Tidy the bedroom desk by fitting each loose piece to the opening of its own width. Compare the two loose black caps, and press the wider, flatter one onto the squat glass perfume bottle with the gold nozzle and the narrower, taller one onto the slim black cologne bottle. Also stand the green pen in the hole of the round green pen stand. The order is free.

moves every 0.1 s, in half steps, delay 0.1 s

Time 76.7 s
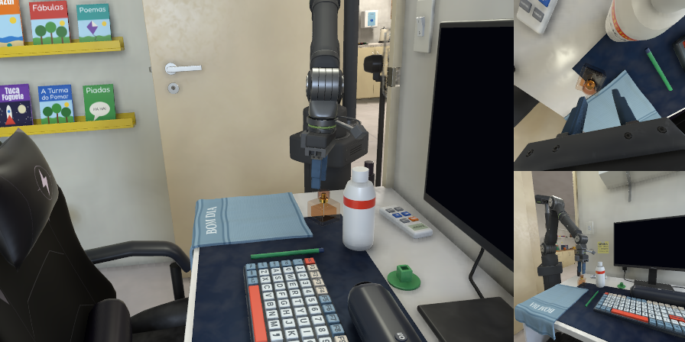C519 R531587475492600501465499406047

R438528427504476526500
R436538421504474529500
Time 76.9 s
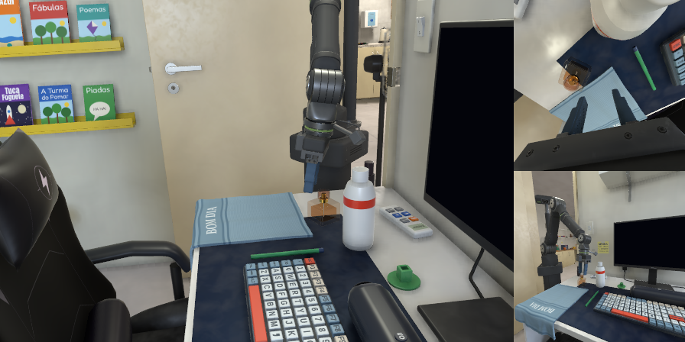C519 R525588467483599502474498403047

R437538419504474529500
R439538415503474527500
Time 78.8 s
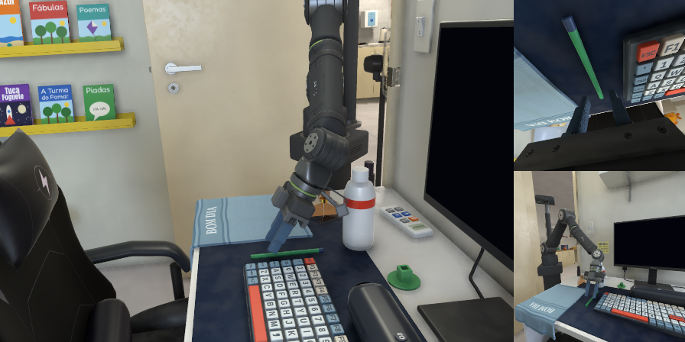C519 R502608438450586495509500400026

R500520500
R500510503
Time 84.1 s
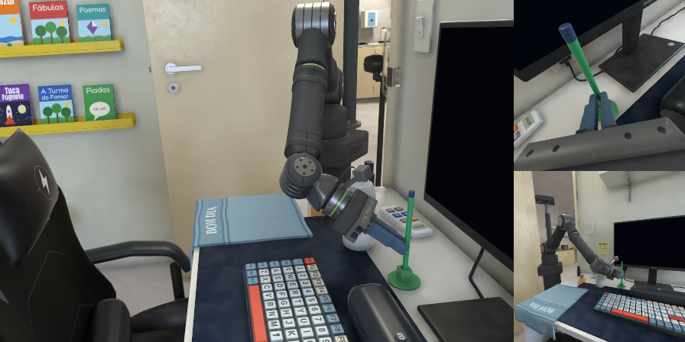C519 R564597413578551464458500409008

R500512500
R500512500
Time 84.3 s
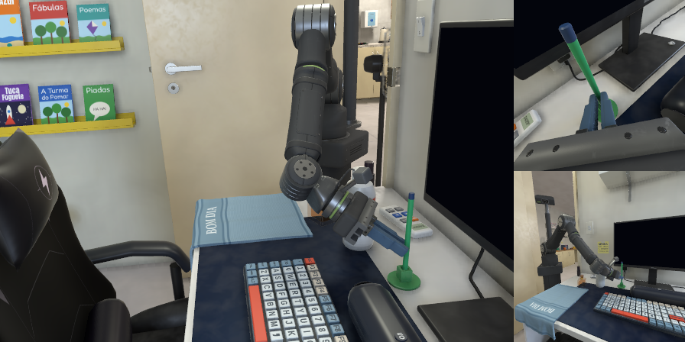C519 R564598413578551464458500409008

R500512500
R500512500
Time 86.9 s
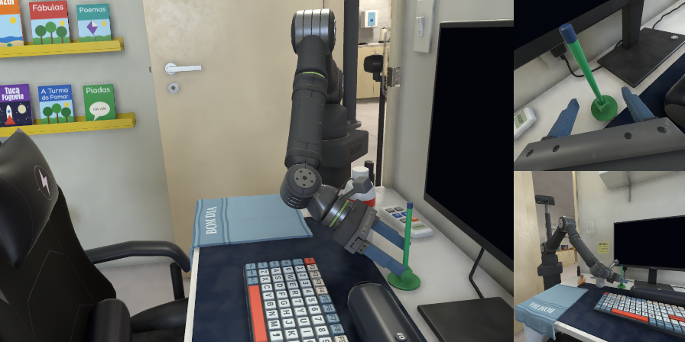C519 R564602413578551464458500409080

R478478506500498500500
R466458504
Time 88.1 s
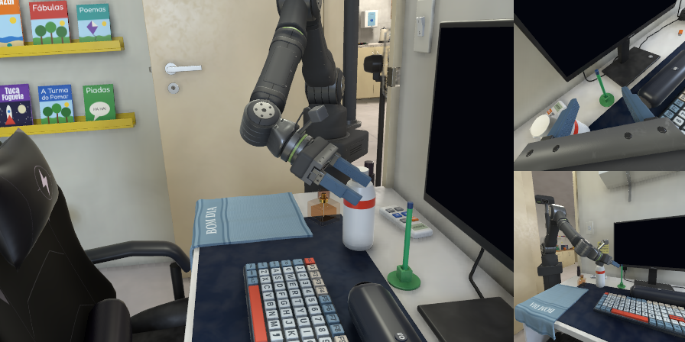C519 R545571422578550464458501409080

hold
hold
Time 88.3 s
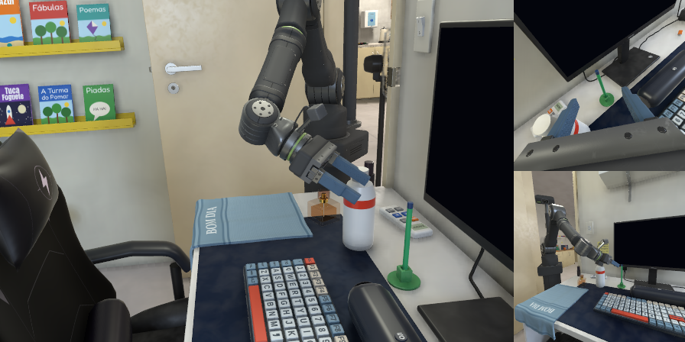C519 R545570422579550464458501409080

hold
hold
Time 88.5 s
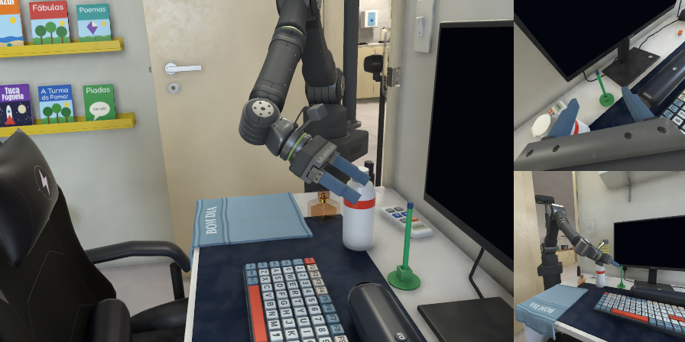C519 R545570422579550464458501409080

hold
hold
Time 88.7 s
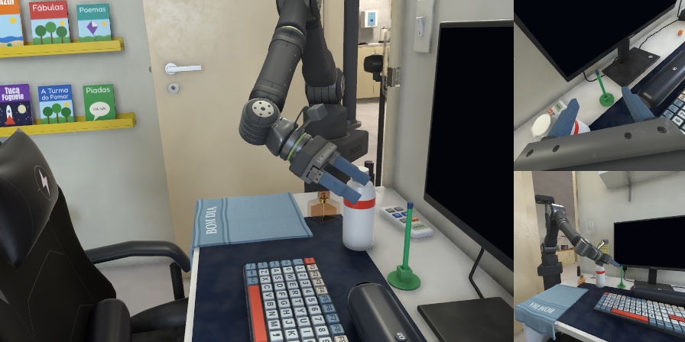C519 R545570422579550464458501409080

hold
hold
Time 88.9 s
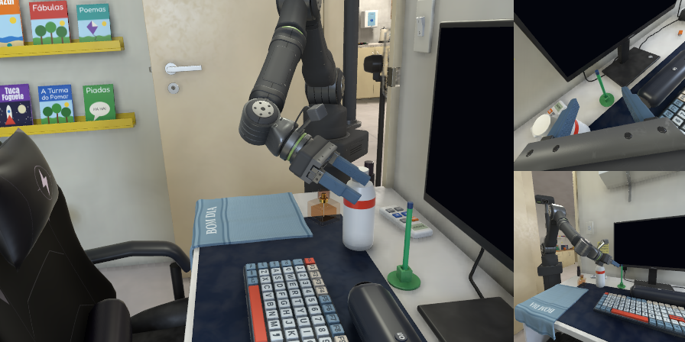C519 R545570422579550464458501409080

done
